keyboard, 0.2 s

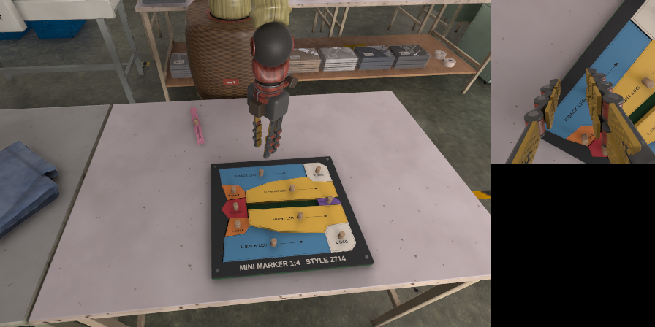R 55 513 514, 1 100 0, 71 -1 -71, 34. Base. Camera 1401, 1 76 65, 100 -1 0

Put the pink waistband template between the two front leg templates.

> a38 w31 q6
